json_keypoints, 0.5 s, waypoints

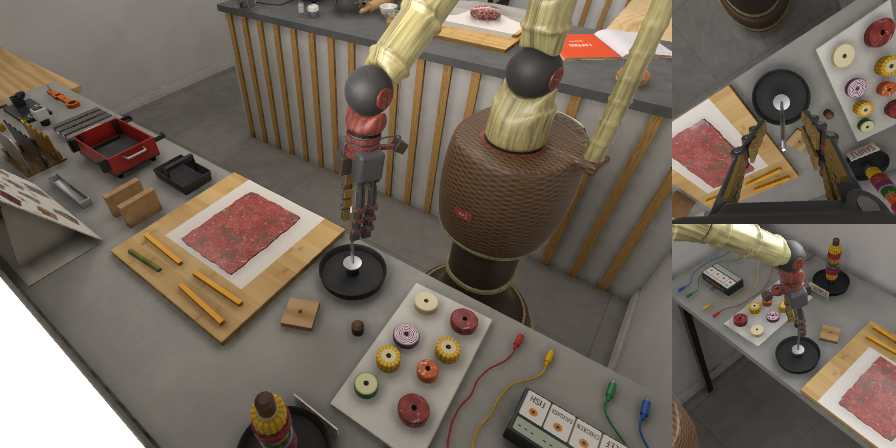R 618 2 177, 13 0 -99, 24 97 3, 57. Base. Camera 1024 493 759, -43 -59 -68, -78 62 -4
{"arm": {"points": [602.5, 2.7, 295.9, 609.2, -35.1, 175.8, 627.7, 39.7, 178.1]}, "base": [0.0, 0.0, 0.000]}

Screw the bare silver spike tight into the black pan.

{"arm": {"points": [588.4, -21.8, 277.1, 638.3, -32.6, 161.9, 597.3, 32.6, 163.8]}, "base": [-0.1, 0.0, 0.000]}
